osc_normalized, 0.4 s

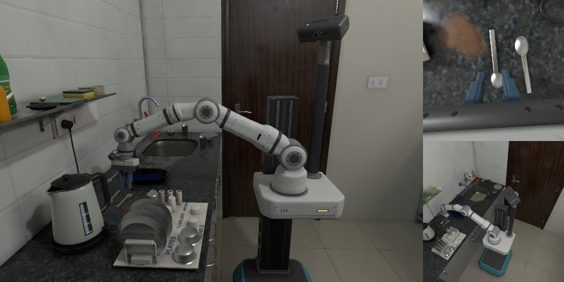R 81 -718 904, 17 -3 -98, -18 -98 0, 26. Base. Camera 1129 -304 1419, -96 -3 -29, -3 100 -2

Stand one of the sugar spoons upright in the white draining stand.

[0.013, -0.028, -0.186, 0.002, 0.013, 0.015, 0.53, 0.000, 0.000, 0.000]
